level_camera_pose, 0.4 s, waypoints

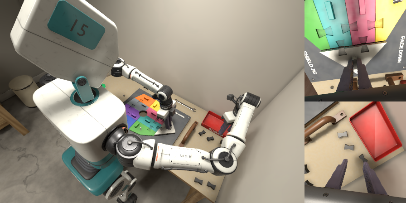R 436 744 431, 0 100 0, 97 0 23, 44. L 140 822 504, 19 97 -14, 58 0 81, 11. Base. Camera 882, 4 76 64, 100 -5 0
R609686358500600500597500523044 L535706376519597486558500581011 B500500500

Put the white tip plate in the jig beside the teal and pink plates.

L535708376519597486558500581000
